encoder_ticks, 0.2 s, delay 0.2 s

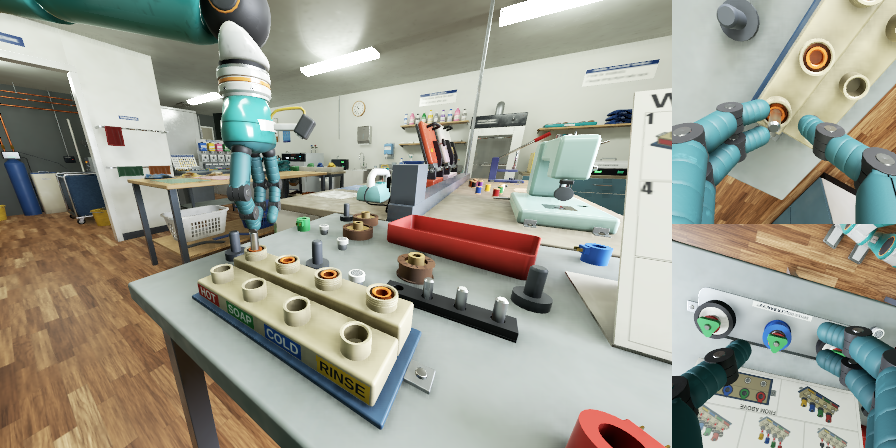R joints 103 89 -66 116 115 -101 -68, 360 -292 242, 1 0 -100, -52 86 0, 49, tips 0 -34 146, 12 33 147, -12 33 147. L joints 55 107 -44 131 -75 81 -93, 302 366 108, 1 0 -100, -72 -69 0, 21, tips 0 20 146, 12 -19 146, -12 -18 147. Torso joints 483. Base. Camera 171 68 186, 66 70 -28, 73 -68 0
3216,3062,1292,3369,3362,903,1277,49,0,-34,146,12,33,147,-12,33,147,2676,3269,1550,3541,1193,2966,985,21,0,20,146,12,-19,146,-12,-18,147,483,0,0,2048

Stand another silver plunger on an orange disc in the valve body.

3215,3062,1292,3369,3361,903,1277,50,0,-35,146,12,33,147,-12,33,147,2819,3014,1502,3483,1124,3103,1159,21,0,19,146,12,-18,146,-12,-18,147,483,0,0,2048
